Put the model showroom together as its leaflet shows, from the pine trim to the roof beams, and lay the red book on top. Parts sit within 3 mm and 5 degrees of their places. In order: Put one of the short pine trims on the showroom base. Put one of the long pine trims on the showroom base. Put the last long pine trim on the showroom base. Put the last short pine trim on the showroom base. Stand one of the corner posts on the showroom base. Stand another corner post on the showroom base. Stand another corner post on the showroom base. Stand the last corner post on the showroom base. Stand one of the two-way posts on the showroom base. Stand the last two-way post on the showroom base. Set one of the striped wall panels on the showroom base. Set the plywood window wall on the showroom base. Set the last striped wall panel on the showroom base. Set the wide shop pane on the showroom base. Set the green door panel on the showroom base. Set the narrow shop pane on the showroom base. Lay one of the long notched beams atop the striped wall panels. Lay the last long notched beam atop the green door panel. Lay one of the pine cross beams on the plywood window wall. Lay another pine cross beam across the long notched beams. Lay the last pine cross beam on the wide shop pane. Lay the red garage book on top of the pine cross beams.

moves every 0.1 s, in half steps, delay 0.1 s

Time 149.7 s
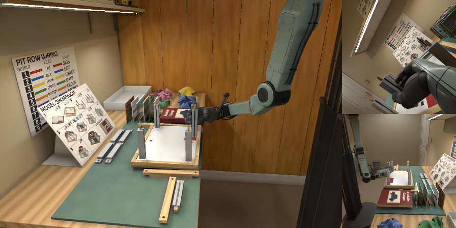C521 R523610510467499406406499533019t519536648i530574650m508574649r487552568e596570487

R482516503
hold
hold
R500500500
hold
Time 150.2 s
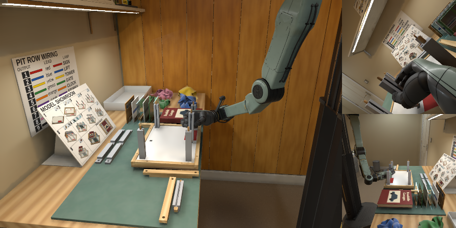C521 R520612511468500405405500532019t519536648i530574650m508574649r487552568e595570489

hold
R500502500500500498500
R500504502500498498500
R500504502500498498500
R500506500
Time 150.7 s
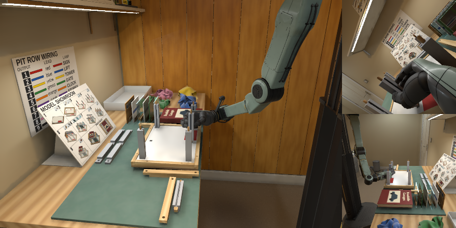C521 R520613511469500405405501531019t519536648i530574650m508574649r487552568e594569490

R500506500
R500506500
R500506500
R500506500
hold
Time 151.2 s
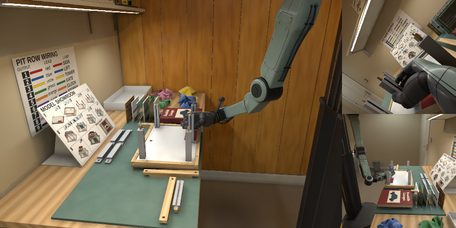C521 R520615511469500405405501531019t519536648i530574650m508574649r487552568e594569492

hold
R500500500
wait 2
R500504500
R500510500t501520494i499490497m500492497
Rt500507498i500497499m500497499
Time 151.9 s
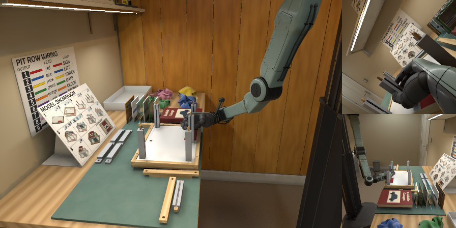C521 R520616511469501405405501531019t519536648i530574650m508574649r487552568e593568493

Rt500499500i500501500m500501500
hold
Ri500501500m500501500
Rt500500499i500501500m500501500
Rt500498500i500503500m500503500
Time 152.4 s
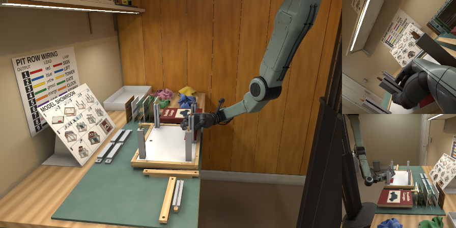C521 R520616511469501405405501531023t519534648i531576650m508576649r487552568e593568493

Rt500493500i500508500m500507500r500499503
Rr500499506
Rt500496500m500505500r500499506
Rr500499506
Rr500498505
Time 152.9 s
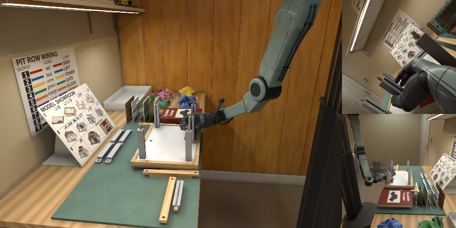C521 R520616511469501405405501531037t519528648i531584650m508584649r487550574e593568493

R500498500r500498505
R500484500
R500466500
R502448498
R502436498
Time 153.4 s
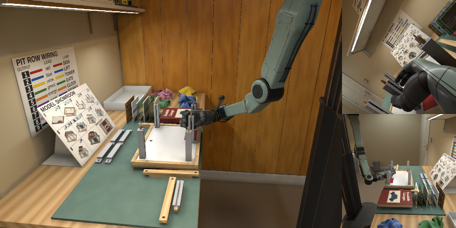C521 R520610511469501405405501531037t519528648i531584650m508584649r487548579e595570487

R500432500
R500432502
R500434500
R500436500
R500444500
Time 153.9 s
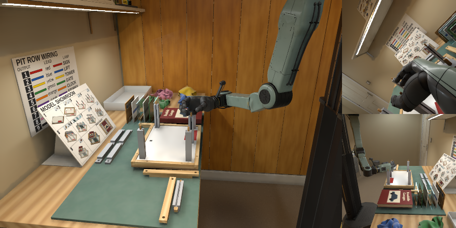C521 R520591511468502405405502532037t519528648i531584650m508584649r487548579e599572479

R500456500
R500478500
hold
hold
hold
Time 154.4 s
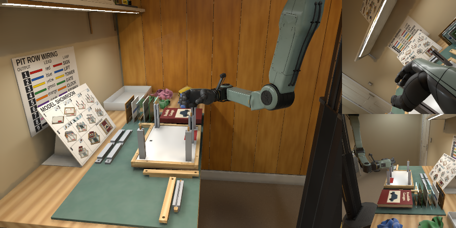C521 R520585511469501405405501531037t519528648i531584650m508584649r487548579e599572478

B497500496
B492500488
R502498500 B486500478
B480501470
B475501462
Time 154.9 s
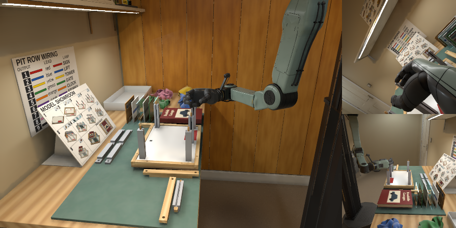C521 R529585515463501407407502537037t519528648i531584650m508584649r487548579e606572478

R504498501 B471501456
B467502449
B463502444
B459502441
B457503437
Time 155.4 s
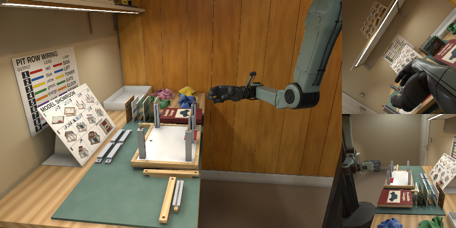C521 R560585528446501416416502554037t519528648i531584650m508584649r487548579e628572476

B456503435
R502500499 B455503435
B455503435
B456503436
B457503439
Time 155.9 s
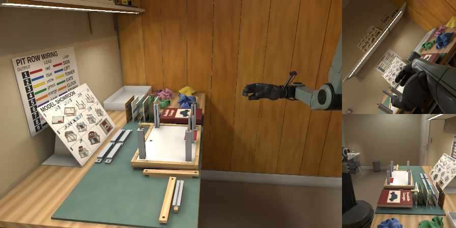C521 R603585534427501432432501573037t519528648i531584650m508584649r487548579e656572468

B460503443
B463502447
B466502453
R494500500 B471502458
B476501465
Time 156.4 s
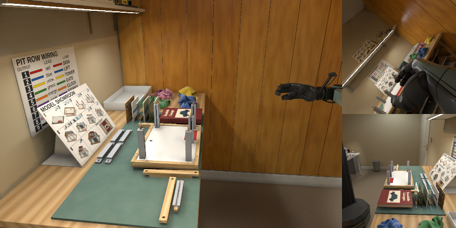C521 R637585532414501448448501586037t519528648i531584650m508584649r487548579e675572456

B480501474
B486501481
B492501488
R496502502 B498501494
B505501493
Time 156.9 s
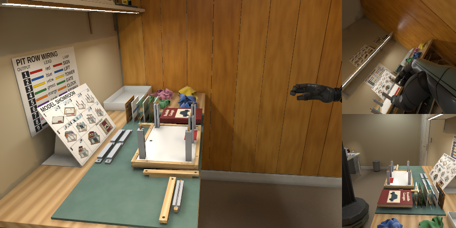C521 R648585529411501454454501589037t519528648i531584650m508584649r487548579e681572451

B512501485
B519500473
R500500503 B525500463
B531499455
B537499448
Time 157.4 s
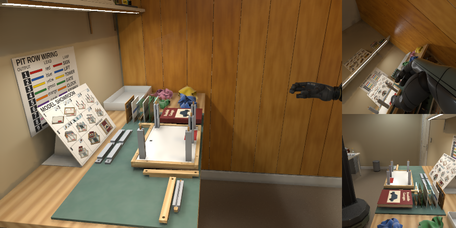C521 R653585542407501463463501593037t519528648i531584650m508584649r487548579e678572461

R501502503 B541498443
R501502503 B544498437
B547497435
B549497432
B549497433
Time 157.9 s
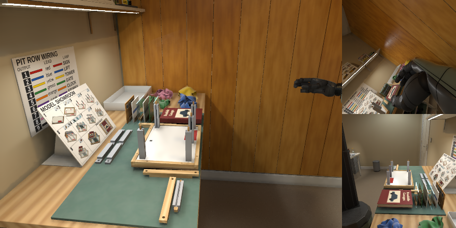C521 R669585568401501485485501599037t519528648i531584650m508584649r487548579e676572483

B549497434
B547497436
B544497440
B540497447
B535497454
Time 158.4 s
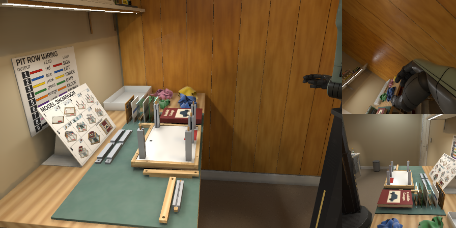C521 R692585590400501508508501600037t519528648i531584650m508584649r487548579e679572506

B529498462
B523498471
R498498498 B517499480
B510499489
R496500498 B504499498
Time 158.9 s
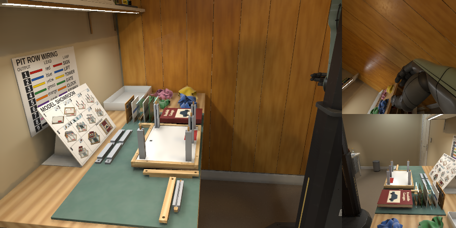C521 R703585599402501518518502598037t519528648i531584650m508584649r487548579e682572516

B502499504
B503499510
B506499516
B510499523
B512499529
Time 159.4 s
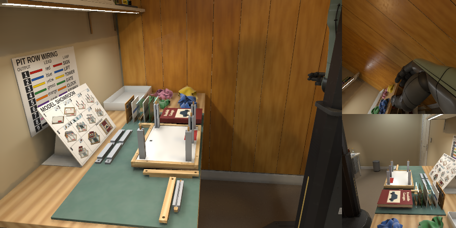C521 R698585602401501514514501599037t519528648i531584650m508584649r487548579e680572519

B514499535
R498498500 B517500540
B519500545
B521500550
B523500554
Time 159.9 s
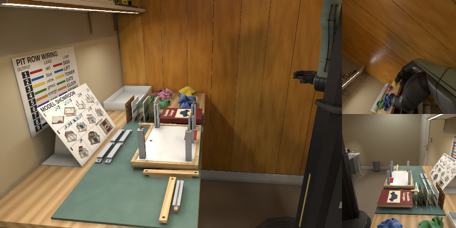C521 R681585615400501499499501600037t519528648i531584650m508584649r487548579e675572530

B524501560
R498500502 B526501565
B527501567
R498500499 B528502570
R498500499500498500500 B529502573
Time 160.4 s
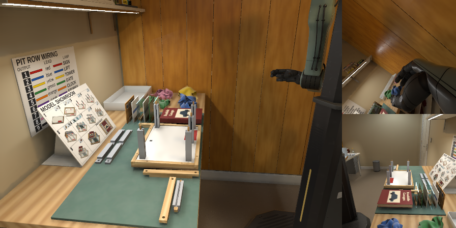C521 R651585630403501477477501597037t519528648i531584650m508584649r487548579e665572545

B531502572
B531502573
B531502575
B531503574
B531503573
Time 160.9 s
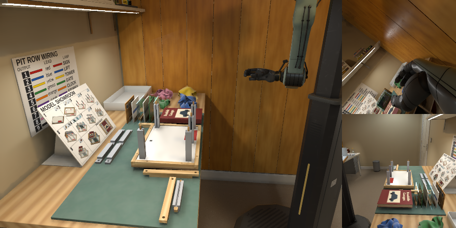C521 R613585637413501451451501587037t519528648i531584650m508584649r487548579e648572560

B530503571
B529503568
B529503565
R501500499 B528502561
B526502558
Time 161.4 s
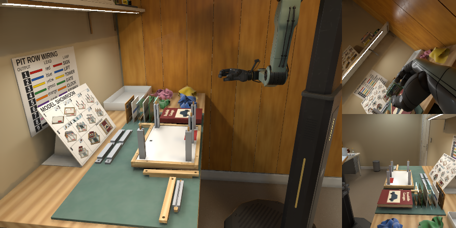C521 R576585635428501430430501572037t519528648i531584650m508584649r487548579e630572569

B525502556
B523502551
B521502546
B519502541
B517502536
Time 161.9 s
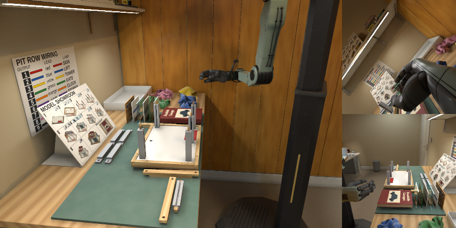C521 R548585626443501418418501557037t519528648i531584650m508584649r487548579e614572573

B515501531
R503500501 B512501526
B510501523
B507501518
R501498502500502500500 B505501511
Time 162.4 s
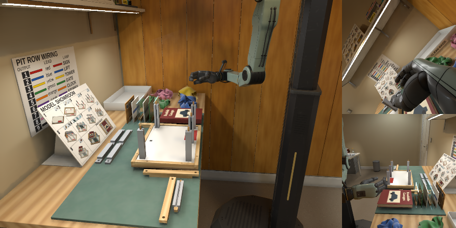C521 R535585621451501413413501549037t519528648i531584650m508584649r487548579e606572574

B502501505
R502500499
hold
hold
hold
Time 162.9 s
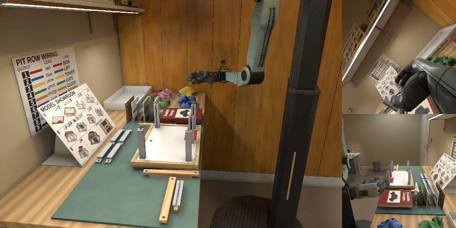C521 R534585620451501413413501549037t519528648i531584650m508584649r487548579e605572573

R495502487498498494500 B500500500
R494504472496494489500t501503500i500496500m500497500
R492504454495490480500t501504500i500495500m500496500
R487500439494486472500
R485498429493484468500t500503500m500497500
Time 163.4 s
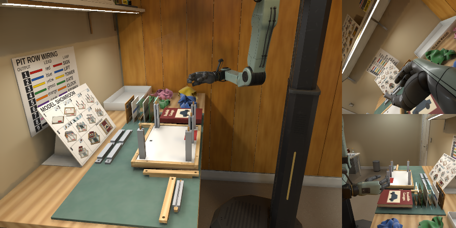C521 R532586610458504409411516542030t520531648i531579650m508581649r487548579e606573567

R485496427495486468500t500501500m500500501
R484496425499486466500t500506499i500496499m500497499r500500498
R485494421499486468500t500501500i500499500m500499500r500500501
R484494419501486468500t500502500i500499500m500498500r500500501
R483496417505486466500t500506499i499497499m500496499r500500498
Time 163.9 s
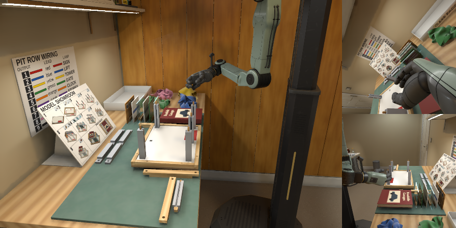C521 R529585589474514404416545530024t520535648i531577650m508578649r487548580e609573557

R482496413508488468500t500498500i500501500m500501500r499500500
R481496411510488469500t500498501m500501501r500500501
R484496412513488472500m500502501
R484496414514490474500
R483496417515492478500
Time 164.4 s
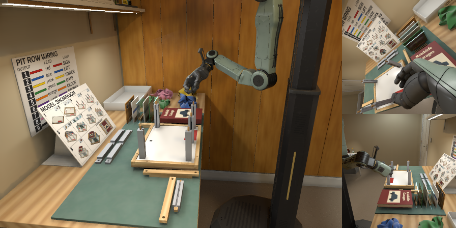C521 R525585564491529405429565527025t520534649i531578650m508578650r487548580e614573552

R483496421517492481500
R484496425517492483500
R485496427516492486500
R485496429517494488500
R486496431518494490500
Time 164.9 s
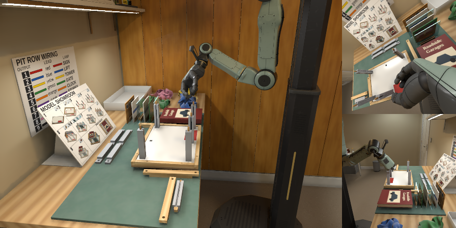C521 R522585543503546411438571534025t520534649i531578650m508578650r487548580e615573555

R486496431518492491500
R486496431517494494500
R485496429518494496500
R487496428518492498500
R489496427518492498500
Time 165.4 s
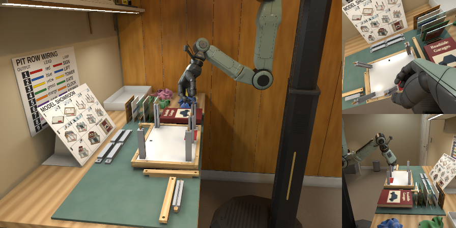C521 R519585524512560421439567542025t520534649i531578650m508578650r487548580e609573558

R489498426519494500500
R485498422520494503500
R487496420520492503500
R487496415519490506500
R485496410520490510500
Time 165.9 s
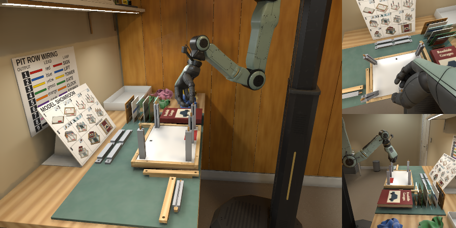C521 R515585503515575436434556550025t520534649i531578650m508578650r487548580e597573553

R486496405520488514500
R486496401519486517500
R487498397517486519500
R486498395515484524500
R486498395513482525500
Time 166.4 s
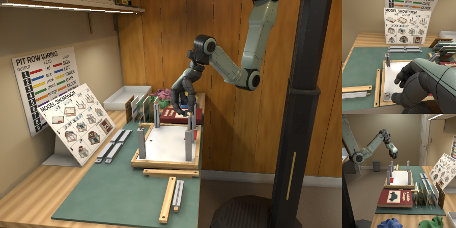C521 R511585475508588453420534549025t520534649i531578650m508578650r487548580e588570540

R487500397509482526500
R488506400506482528500
R488520407503480527500
R487538415500480525500
R489560427497482522500
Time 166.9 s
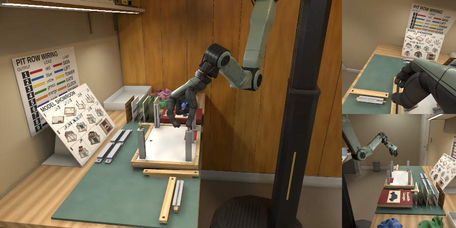C521 R507589448494591459407510535025t520534649i531578650m508578650r487548580e588567529

R491576439496486518500
R492588448495486517500
R493592451495486517500
R493594456493486515500
R492590458492488513500
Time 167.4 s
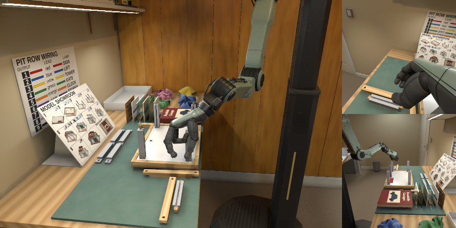C521 R505612432487589456402495521025t520534649i531578650m508578650r487548580e589567528

R492584467495490510500
R494572477496492508500
R496552489496496506500
R497530499497498503500
R499512503
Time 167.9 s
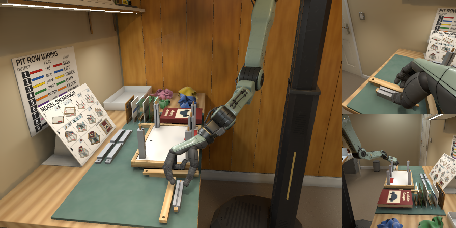C521 R504628425484586452402489514025t520534649i531578650m508578650r487548580e588565524

R499504504
hold
hold
hold
R499506503
R499514503
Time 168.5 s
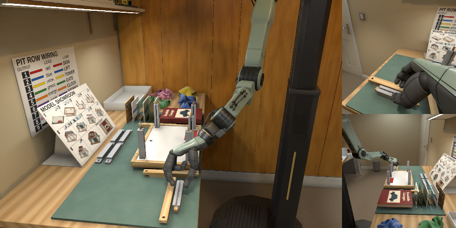C521 R504629426484586452402489514025t520534649i531578650m508578650r487548580e587565524

R499518503
R500520500
R500516500
R502510499
R507506502
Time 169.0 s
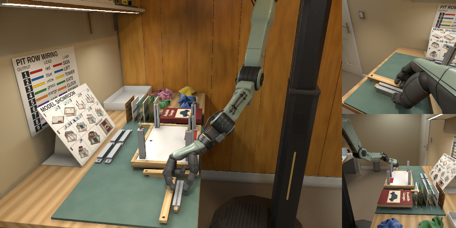C521 R504633426484586452402489514025t520534649i531578650m508578649r487548580e587565523

R513506500
R516504498m500501501
R516502498
R516498497
R516498497
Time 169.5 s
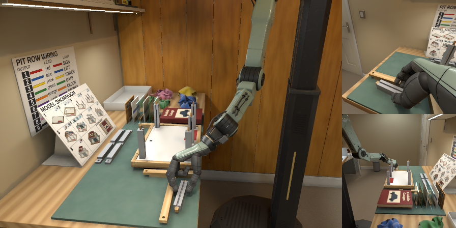C521 R507634426484586452402489514026t520534649i531578650m508579650r487548580e589566524

R516500497
R514500497
R508500499
R502498499500502500500
R499494498500510500500
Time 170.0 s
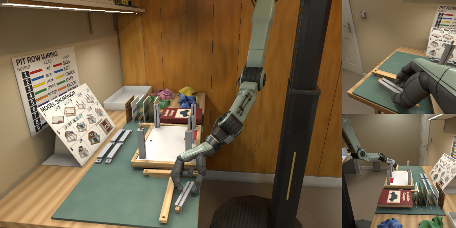C521 R510634425483586452402489514026t520534649i531578650m508579650r487548580e590566524

R499492498500518500500
R497496499500522500500
R497498497500522500500
R499500496500514500500
hold
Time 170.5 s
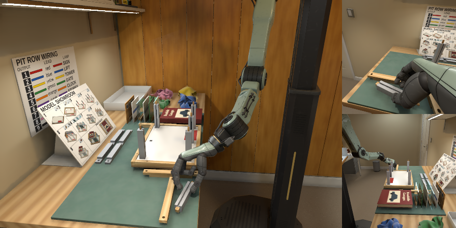C521 R510633424476586455405489531026t520534649i531578650m508579650r487548580e589563518

hold
hold
hold
hold
R500506500502506499500
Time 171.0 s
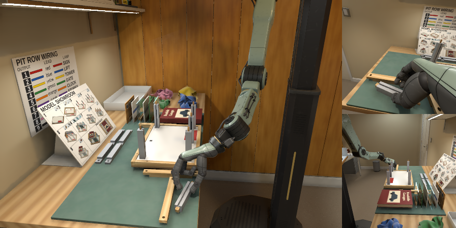C521 R510633424475586455406489532026t520534649i531578650m508579650r487548580e589563518

R498512501502512499500
R500516500500510500500
R501520502
R500516500500502500500
R498512501
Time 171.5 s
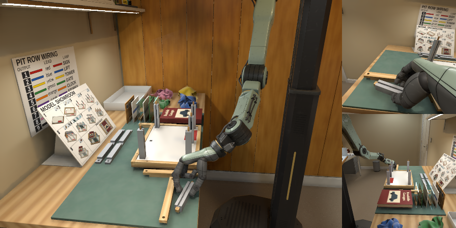C521 R509637425473586458408489538026t520534649i531578650m508579650r487548580e588561513

hold
hold
hold
Rt500504500i500498501m500496500
Rt500506500i500496501m500494500
Ri500495500
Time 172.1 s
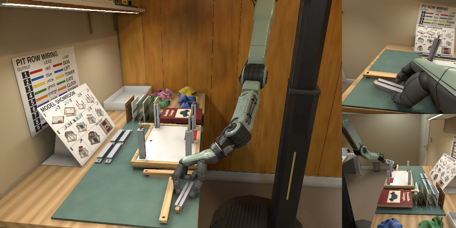C521 R509638425472586458408489538022t520536649i531577651m508577651r487548580e588561513

Rt500501499i500497499m500498499
Rt501512496i499493497m499494497r500500498
Rt502522492i498489496m499490495r500500496
Rt503530489i498486495m499487494
Ri498486496r500500496
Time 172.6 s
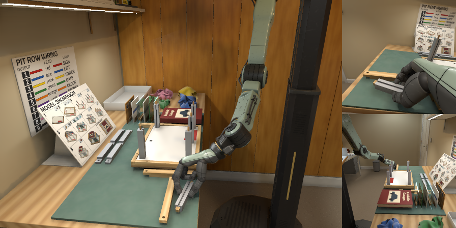C521 R509638425472586458408489538018t519538648i531575650m508575649r487548577e588561513

R500496500t503528491r500500497
R500488500r500500497
R500476500t502521494i498489497m499490497r500500497
R500464500t502519494i498490497m499491497r500501497
R500460500r500501497
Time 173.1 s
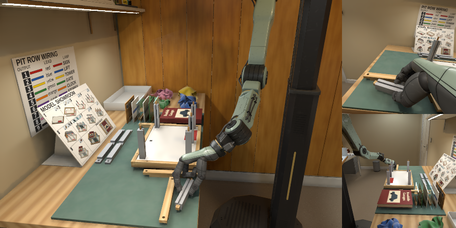C521 R509634425472586458408489538019t519538649i531575650m508575650r487549572e589562515

R500466500r500501497
R500478500
Rr500501498
hold
hold
